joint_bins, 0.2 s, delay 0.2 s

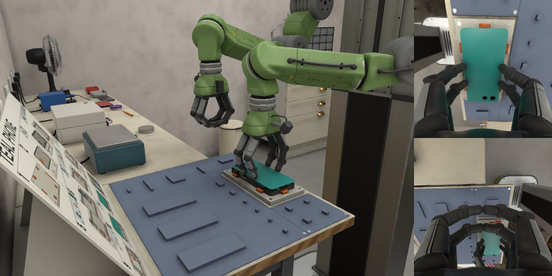R joints -6 -39 63 84 127 139 -48, 379 -167 109, 0 1 -100, -100 -1 0, 0, tips 18 -7 130, 18 6 129, -18 6 130, -18 -7 130. L joints -35 -33 58 72 139 120 -5, 345 11 41, 0 0 -100, 100 1 0, 56, tips 18 35 147, 18 -37 147, -18 -37 147, -18 38 147. Torso joints 804. Base. Camera 788 562 359, -45 -84 -32, -88 48 -4

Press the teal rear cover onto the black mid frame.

128 128 128 128 128 128 128 0 128 128 128 128 128 128 128 128 128 128 129 128 128 129 126 127 129 125 129 84 128 128 128 128 128 128 128 128 128 128 128 128 128 128 128 128
